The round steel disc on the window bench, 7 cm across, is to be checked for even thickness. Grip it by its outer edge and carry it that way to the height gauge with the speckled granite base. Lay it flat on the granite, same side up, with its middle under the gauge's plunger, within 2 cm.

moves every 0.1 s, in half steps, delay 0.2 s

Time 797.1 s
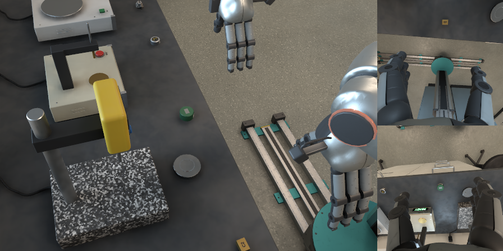C550 R529637431500600500531500405126t500425645i523574647m500574647r477574647e575590499 L561632334500600500470500595126t500576645i523426647m500426647r477426647e621593279

hold
Ri500503499r500503499
Ri500511495r500511495
Ri500520489r500520489
Ri500519489r500519489
Ri500516489r500516489
Ri500511491r500511491
Ri500507494r500507494
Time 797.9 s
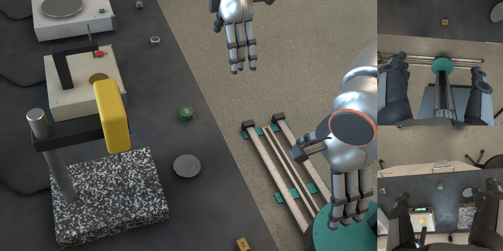C550 R529637431500600500531500405126t500425645i523593636m500574647r477593636e575590499 L561632334500600500470500595126t500576645i523426647m500426647r477426647e621593279

hold
hold
B500498506
B500493520
B500487538
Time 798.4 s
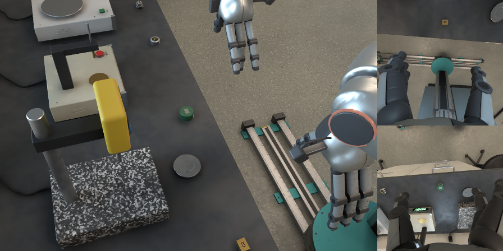C550 R529637431500600500531500405126t500424645i523602629m500574647r477602629e575590499 L562632334500600500470500595126t500576645i523426647m500426647r477426647e621593279

B500482551
B499479558
B497480556
B497483547
B499489532
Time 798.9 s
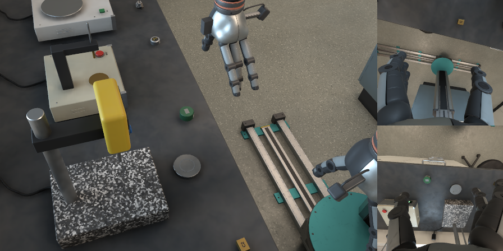C550 R523637410500600500546500411126t500424645i523602629m500574647r477602629e559590487 L572632320500600500454500589126t500576645i523426647m500426647r477426647e637593277

B499496514
hold
hold
hold
hold
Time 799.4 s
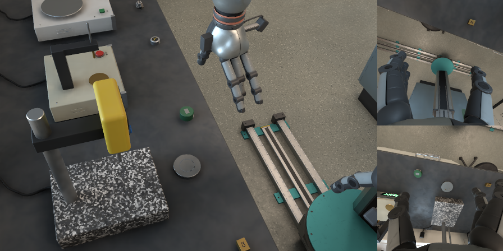C550 R523637401500600500553500415126t500424645i523602629m500574647r477602629e550590478 L578632315500600500447500585126t500576645i523426647m500426647r477426647e649593277

hold
hold
R492522489497498506500t500503500m500498500
R482546475492498513500t500508500m500492500
R475566466487496518500t500512500m500488500
R471578463482494525500t500511500m500489500
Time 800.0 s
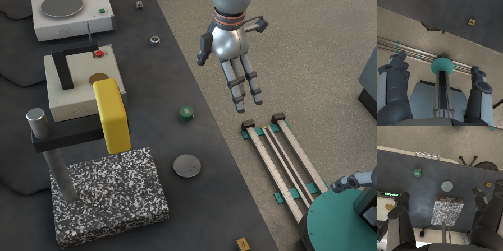C550 R522639400498600499554500416126t500425645i523602629m500573647r477602629e550591478 L578632315500600500447500585126t500576645i523426647m500426647r477426647e649593277

R471582463479492529500t500509499m500490499
R471582465477492531500t500507499m500491499
R473584465477494531500t500506500m500496500
R473586467477494531500t500506500m500497500
R474582472479492527500t500502501i500499501m500488501r500499501e503536509
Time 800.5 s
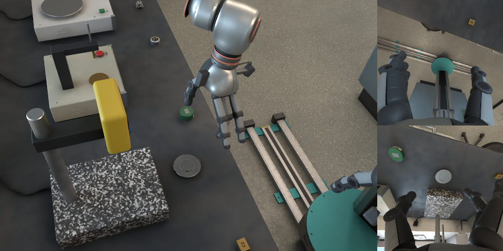C550 R514659390476596483558500419098t500440645i523602629m500556646r477602629e550601480 L578632315500600500447500585126t500576645i523426647m500426647r477426647e649593277

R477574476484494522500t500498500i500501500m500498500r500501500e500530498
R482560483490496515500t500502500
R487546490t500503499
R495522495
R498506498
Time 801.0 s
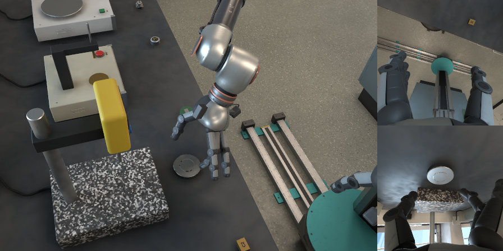C550 R507680383458585467562500422090t500443646i523603629m500550647r477603629e550610480 L578632315500600500447500585126t500576645i523426647m500426647r477426647e649593277

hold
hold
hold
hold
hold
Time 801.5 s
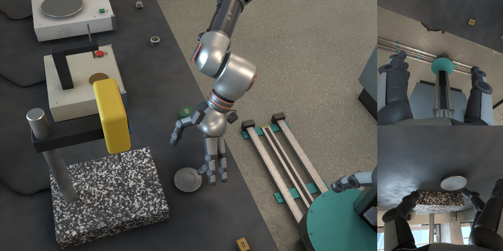C550 R506683382458584466562500422088t500446645i523603629m500552647r477603629e550612479 L578632315500600500447500585126t500576645i523426647m500426647r477426647e649593277

R503502484
R505504468
R505506466
R502506472
R500504486
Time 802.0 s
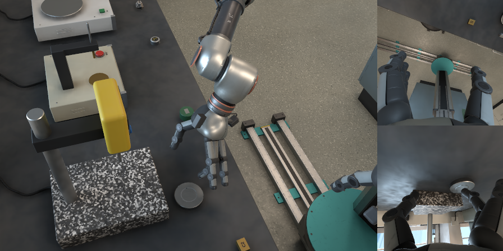C550 R507683378458584466563500422088t500446645i523603629m500552647r477603629e549612476 L578632315500600500447500585126t500576645i523426647m500426647r477426647e649593277

hold
hold
hold
hold
hold
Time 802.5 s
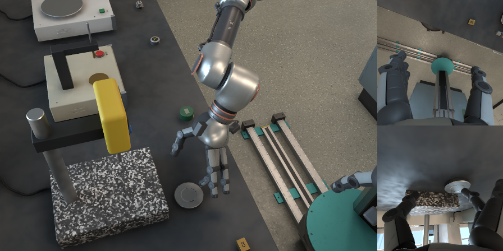C550 R507684375458584466562500422088t500446645i523603629m500552647r477603629e549613473 L578632315500600500447500585126t500576645i523426647m500426647r477426647e649593277

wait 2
R501500480
R502500460
R502500448
R503500444e496498451
R503500454e497498455
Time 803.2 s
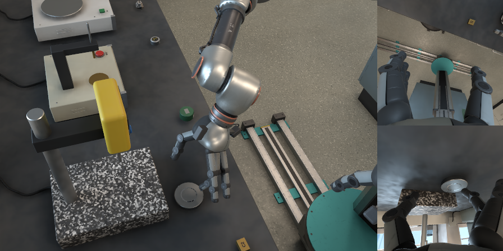C550 R507684371458584466562500422088t500446645i523603629m500552647r477603629e548614469 L578632315500600500447500585126t500576645i523426647m500426647r477426647e649593277

R501498466e499502467
R501500482e500500486
hold
hold
hold
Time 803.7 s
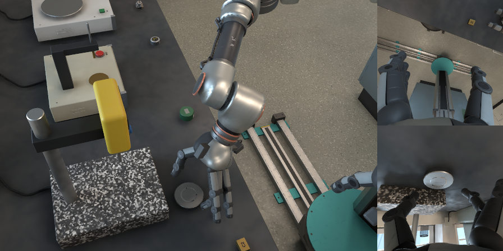C550 R508684360458584467562500422088t500446645i523603629m500552647r477603629e547614458 L578632315500600500447500585126t500576645i523426647m500426647r477426647e649593277

hold
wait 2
R500510500
R500522500
R500526500
R500524500
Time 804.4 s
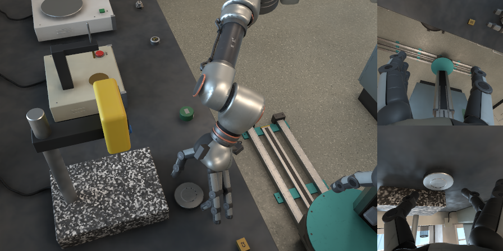C550 R508686360458584466562500422088t500446645i523603629m500552647r477603629e547614458 L578632315500600500447500585126t500576645i523426647m500426647r477426647e649593277

R500520500
R500516500
R500512500
R500510500
hold
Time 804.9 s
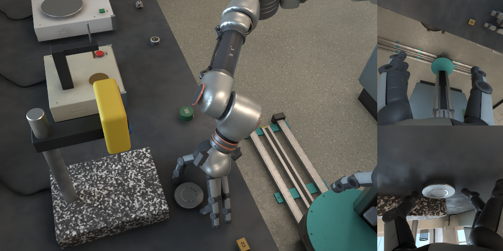C550 R508691360458584466562500422088t500446645i523603629m500552647r477603629e548617457 L578632315500600500447500585126t500576645i523426647m500426647r477426647e649593277

hold
Rm500501500
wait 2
Rt500506500m500494500
Rt500512500m500488500
Rm500488500
R500504502500500500500t500509500m500488500
Rt500498500m500488500
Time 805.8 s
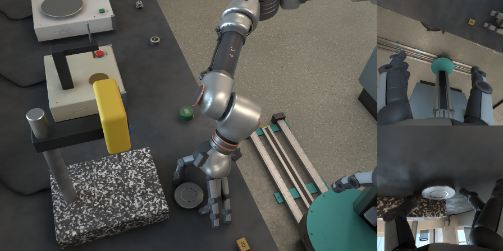C550 R508692360458584466562500422076t500452645i523603629m500545646r477603629e548618457 L578632315500600500447500585126t500576645i523426647m500426647r477426647e649593277

Rt500494500m500488500
Rt500506500i500497502m500487498r500497502
Rt500519499i500495505m500473493r500495505
Rt500529496i500494505m500463487r500494505
Ri500494505r500494505
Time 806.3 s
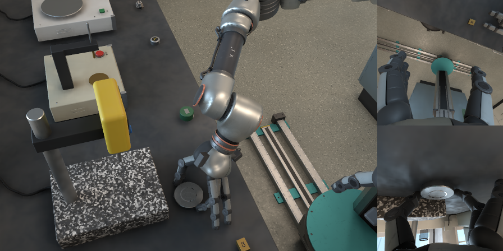C550 R508692359458584466562500422065t500452645i523601630m500535646r477601630e548618457 L578632315500600500447500585126t500576645i523426647m500426647r477426647e649593277

R500504500t500531494i500494505m500460485r500494505
Ri500493505r500493505
Rr500493505
Ri500493505
Rm500459485r500495503
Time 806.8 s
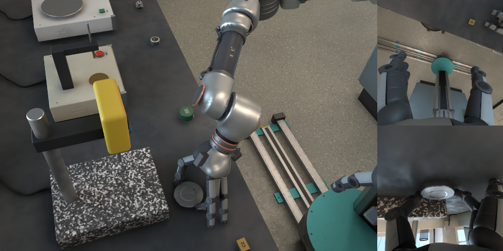C550 R508692360458584466562500422063t500454645i523595636m500535646r477592638e548618457 L578632315500600500447500585126t500576645i523426647m500426647r477426647e649593277

Ri500510491
Ri500512489
Ri500513489
Ri500505495
Ri500499501
Ri500497503
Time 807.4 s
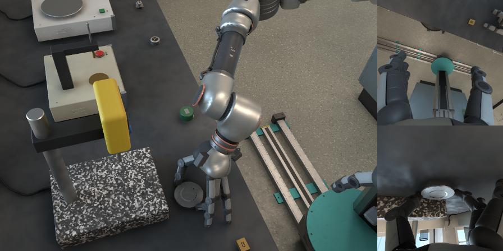C550 R508692360458584466562500422063t500454645i523604627m500535646r477586642e548618457 L578632315500600500447500585126t500576645i523426647m500426647r477426647e649593277

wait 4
R500494500
R500484500
R498464500
R499448504
R496432514
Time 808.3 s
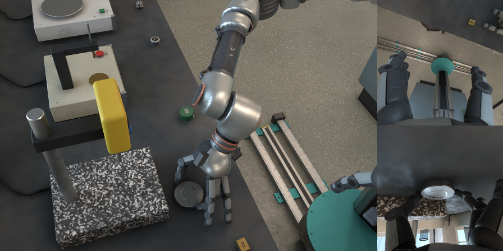C550 R508691360458584466562500422063t500454645i523603629m500535646r477586642e548617458 L578632315500600500447500585126t500576645i523426647m500426647r477426647e649593277

R486430524e498462528
R471444544
R460466562
R459484566
R464494559
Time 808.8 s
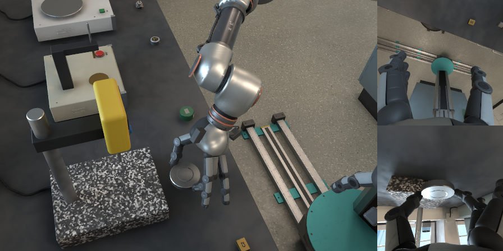C550 R504675365458584466562500422063t500454645i523603629m500535646r477586642e547610465 L578632315500600500447500585126t500576645i523426647m500426647r477426647e649593277

R472500546
R479500533
R489500517
hold
hold
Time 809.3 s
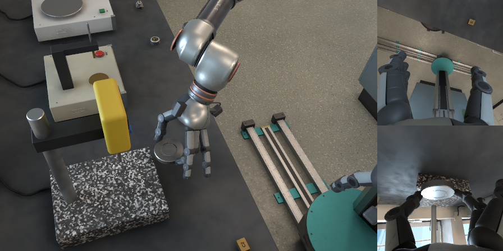C550 R495674380458584466563500422063t500454645i523603629m500535646r477586642e549610476 L578632315500600500447500585126t500576645i523426647m500426647r477426647e649593277

hold
R502496500
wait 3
R482498485
R463498468
R447500453e490502434
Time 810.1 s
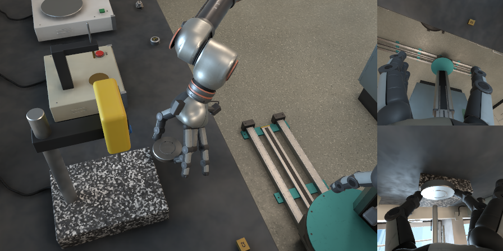C550 R495674380458584466562500422063t500454645i523603629m500535646r477586642e549610476 L578632315500600500447500585126t500576645i523426647m500426647r477426647e649593277

R440502446
R439502448
R446504455
R454504460
R463506468
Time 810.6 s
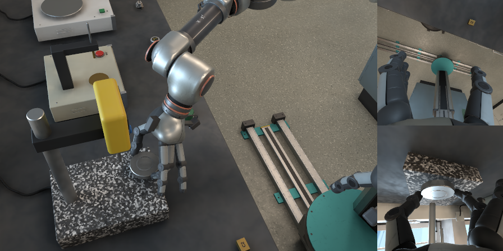C550 R481675368458584466563500422063t500454645i523603629m500535646r477586642e547613458 L578632315500600500447500585126t500576645i523426647m500426647r477426647e649593277

R475512478
R486516488
R492512497
R498506500
R502502502
